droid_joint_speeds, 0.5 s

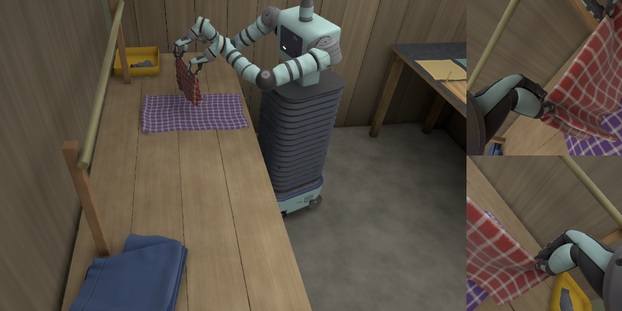R joints 34 34 3 111 56 -104 54, 565 -318 1027, 26 0 -97, 96 -8 26, 0, tips 10 31 104, 18 39 104, 3 41 106. L joints 77 11 -54 81 51 -97 85, 567 -111 1025, 25 0 -97, -93 29 -23, 0, tips 15 -34 103, 18 -48 104, 4 -43 105. Torso joints 269. Base. Camera 1136 1371 1893, -36 -66 -66, -89 45 4

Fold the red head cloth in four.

[0.01, 0.00, -0.01, -0.01, -0.01, 0.01, 0.00, 1.00, 0.000, 0.000, 0.000, 0.000, 0.000, 0.000, 0.000, 0.000, 0.000, 0.00, 0.00, 0.00, -0.01, 0.00, 0.02, -0.02, 1.00, 0.000, 0.000, 0.000, 0.000, 0.000, 0.000, 0.000, 0.000, 0.000, 0.000, -0.127, -0.116, -0.483]
